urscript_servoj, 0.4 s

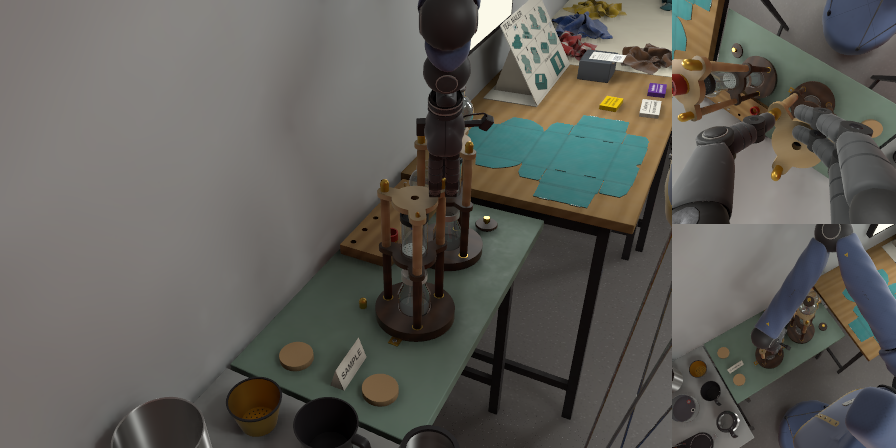R joints 109 5 -123 123 -72 -1 89, 560 -24 304, 12 -28 -95, -38 87 -30, 24, tips 0 -23 178, 15 23 178, -15 23 178. Torso joints 930. Base. Camera 163 998 946, 44 -70 -56, -87 -50 -7
servoj([1.8942, 0.0944, -2.1474, 2.1481, -1.2573, -0.0095, 1.5447])
rq_move(215)
set_thumb([0.000, -0.023, 0.178])
set_index([0.015, 0.023, 0.178])
set_middle([-0.015, 0.023, 0.178])
set_torso([0.930])
set_base([0.000, 0.000, 0.0000])

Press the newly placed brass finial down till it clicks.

servoj([1.9134, 0.2244, -2.1217, 2.1916, -1.1757, -0.0043, 1.4622])
rq_move(217)
set_thumb([0.000, -0.023, 0.177])
set_torso([0.932])
set_base([0.000, 0.000, -0.0001])
